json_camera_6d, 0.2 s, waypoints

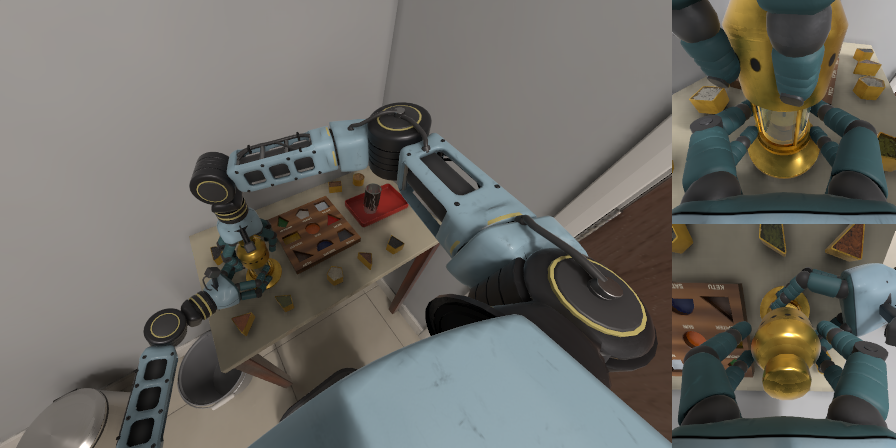R -203 64 547, 0 64 77, -84 42 -35, 67, tips 18 -41 131, 19 42 131, -19 42 131, -19 -42 131. L -210 117 601, 57 -42 70, 80 46 -37, 44, tips 19 30 130, 19 -30 131, -19 -38 131, -19 38 131. Base. Head -33 50. Camera 587, 0 -63 -77
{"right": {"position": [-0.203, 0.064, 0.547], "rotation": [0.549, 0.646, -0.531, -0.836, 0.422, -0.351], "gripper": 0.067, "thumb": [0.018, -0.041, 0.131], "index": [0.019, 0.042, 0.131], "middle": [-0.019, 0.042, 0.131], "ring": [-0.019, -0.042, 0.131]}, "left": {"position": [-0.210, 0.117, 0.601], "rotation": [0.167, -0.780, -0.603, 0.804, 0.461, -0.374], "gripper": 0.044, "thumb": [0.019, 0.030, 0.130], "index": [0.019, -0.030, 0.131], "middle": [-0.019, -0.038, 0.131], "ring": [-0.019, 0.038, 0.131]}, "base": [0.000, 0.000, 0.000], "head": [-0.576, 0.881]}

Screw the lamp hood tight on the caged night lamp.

{"right": {"position": [-0.203, 0.064, 0.547], "rotation": [0.999, 0.025, -0.019, -0.032, 0.775, -0.632], "gripper": 0.067, "thumb": [0.019, -0.042, 0.131], "index": [0.019, 0.042, 0.131], "middle": [-0.019, 0.043, 0.131], "ring": [-0.019, -0.043, 0.131]}, "left": {"position": [-0.211, 0.118, 0.601], "rotation": [0.156, -0.777, -0.609, 0.805, 0.458, -0.377], "gripper": 0.029, "thumb": [0.019, 0.009, 0.124], "index": [0.019, 0.006, 0.116], "middle": [-0.019, 0.006, 0.115], "ring": [-0.019, -0.006, 0.115]}, "base": [0.000, 0.000, 0.000], "head": [-0.575, 0.881]}
